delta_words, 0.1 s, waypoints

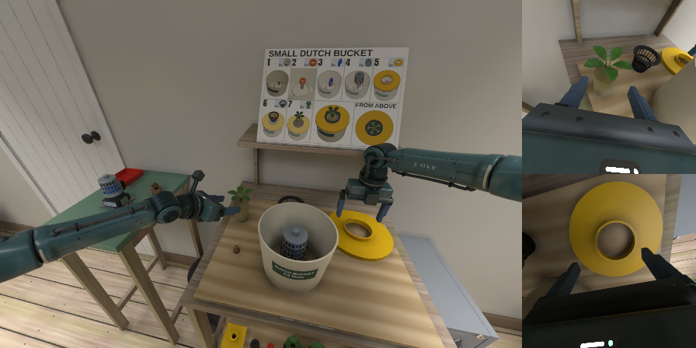R 311 422 454, -1 100 0, 98 1 -19, 110. L -107 403 487, 58 49 65, 74 1 -67, 72. Base. Camera 529, 0 51 86, 100 0 0

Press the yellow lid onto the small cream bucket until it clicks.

R right 18 down 29 away 8 tipaway 0 L right 0 tipaway 0 B500500500
